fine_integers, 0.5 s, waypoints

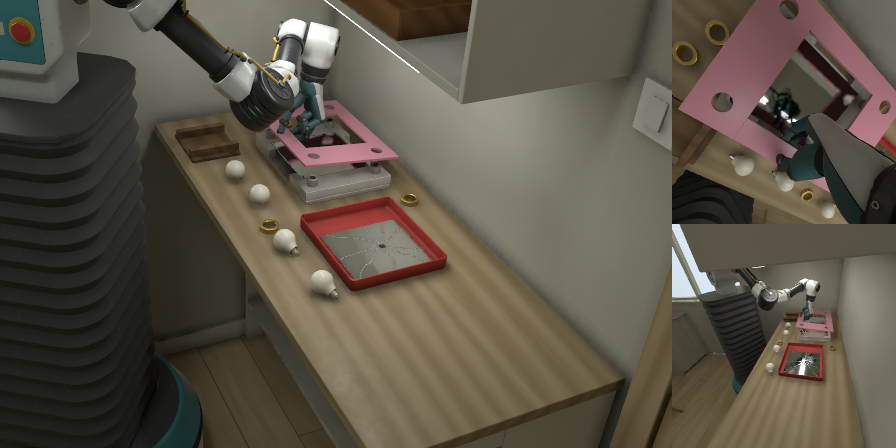R 318 -410 111, -47 62 -63, 33 -54 -78, 7, tips 15 44 122, 23 66 125, 6 65 124, -10 43 56, -22 42 51. Base. Camera -1412 -765 1033, 83 10 -55, 16 -98 6
31849,-40964,11113,-21841,-6547,3763,651,1479,4443,12238,2342,6646,12470,578,6541,12446,-1003,4254,5610,-2183,4181,5116,0,0,0

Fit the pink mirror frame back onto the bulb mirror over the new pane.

31868,-41024,10047,-21908,-6693,3730,0,1790,5563,11819,2190,5719,12215,543,5603,11999,-1053,4208,5659,-2121,4100,5176,-27,-2,-1
